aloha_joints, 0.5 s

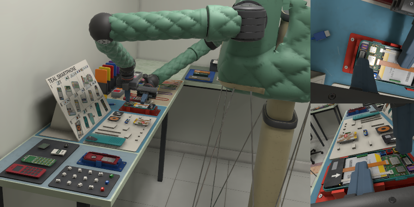R joints 38 60 -78 107 147 -37 73, 566 -166 45, -1 95 -30, 100 2 1, 0. L joints 86 14 -118 101 79 -50 2, 644 -140 59, 1 -21 -98, -100 -3 0, 0. Torso joints 831. Base. Camera 93 1714 723, 20 -92 -33, -97 -23 7
[1.501, 0.249, -2.066, 1.759, 1.371, -0.871, 0.038, 0.00, 0.669, 1.056, -1.364, 1.872, 2.563, -0.643, 1.267, 0.00, 0.831, 0.000, 0.000, 0.000]

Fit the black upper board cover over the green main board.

[1.509, 0.254, -2.061, 1.772, 1.379, -0.878, 0.027, 0.00, 0.691, 1.056, -1.397, 1.872, 2.519, -0.621, 1.306, 0.00, 0.830, 0.000, 0.000, 0.000]
